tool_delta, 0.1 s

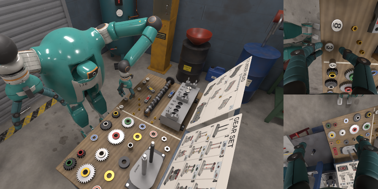R -336 424 348, 0 100 0, 69 0 73, 126, tips 0 -75 146, 12 74 147, -12 74 147. L -95 759 770, 0 100 0, 85 0 -52, 42, tips 0 30 145, 12 -29 146, -12 -29 147. Base. Camera 1629, 1 70 72, 100 -1 0

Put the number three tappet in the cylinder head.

R500500500 L497499515500500500491t500495500i500505500m500505500 B500500500
